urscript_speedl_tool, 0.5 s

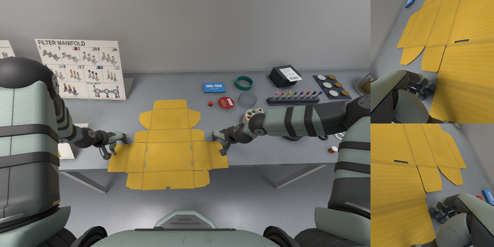R 153 650 335, 7 99 -12, -51 14 85, 57, tips 13 5 105, 18 75 105, 3 74 105, -10 75 102. L -297 650 320, -7 99 -12, -48 -14 -87, 57, tips 13 -5 105, 18 -74 105, 3 -74 105, -10 -75 102. Base. Head 0 55. Camera 1467, 0 82 57, 100 0 0

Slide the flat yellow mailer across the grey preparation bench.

speedl(in_tool([-0.005, -0.070, 0.010, 0.00, 0.00, 0.00]), a=5) # right
rq_move(74) # right
set_thumb([0.000, 0.000, 0.000]) # right
set_index([0.000, 0.000, 0.000]) # right
set_middle([0.000, 0.000, 0.000]) # right
set_ring([0.000, 0.000, 0.000]) # right
speedl(in_tool([0.059, 0.022, 0.003, 0.00, -0.01, 0.00]), a=5) # left
rq_move(76) # left
set_thumb([0.000, 0.000, 0.000]) # left
set_index([0.000, 0.000, 0.000]) # left
set_middle([0.000, 0.000, 0.000]) # left
set_ring([0.000, 0.000, 0.000]) # left
set_base([0.000, 0.000, 0.000])
set_head([0.00, 0.00])
